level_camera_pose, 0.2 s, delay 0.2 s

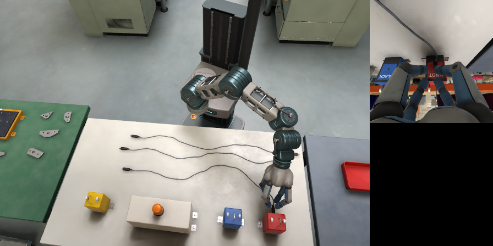R 275 1002 240, -12 78 -62, 59 -45 -67, 26, tips 0 -23 158, 23 0 157, 0 22 158, -22 0 158. Base. Camera 1100, -6 85 52, 100 7 0
R569750310488578438559455433026t500500500i500500500m500500500r500500500 B500500500

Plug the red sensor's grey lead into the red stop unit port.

R549747319472579445537456418026t500501499i499500500
